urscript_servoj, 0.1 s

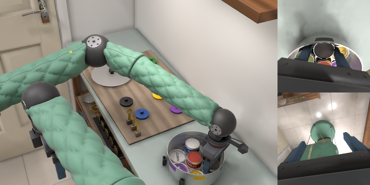R joints 130 45 -87 144 -48 86 -82, 349 -101 261, 0 0 -100, 0 -100 0, 110. L joints 104 4 -108 73 109 -79 -4, 853 -182 38, 0 0 -100, -93 -37 0, 61. Torso joints 467. Base. Camera 283 -725 975, 35 69 -63, 89 -45 1
servoj([2.2765, 0.7792, -1.5119, 2.5066, -0.8321, 1.4995, -1.4276]) # right
rq_move(0) # right
servoj([1.8209, 0.0757, -1.8836, 1.2675, 1.8980, -1.3717, -0.0724]) # left
rq_move(114) # left
set_torso([0.467])
set_base([0.000, 0.000, 0.0000])

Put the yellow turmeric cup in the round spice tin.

servoj([2.2772, 0.7788, -1.5114, 2.5072, -0.8316, 1.4991, -1.4267]) # right
servoj([1.8303, 0.0779, -1.8739, 1.2688, 1.9020, -1.3847, -0.0716]) # left
rq_move(98) # left
set_base([0.000, 0.000, -0.0001])
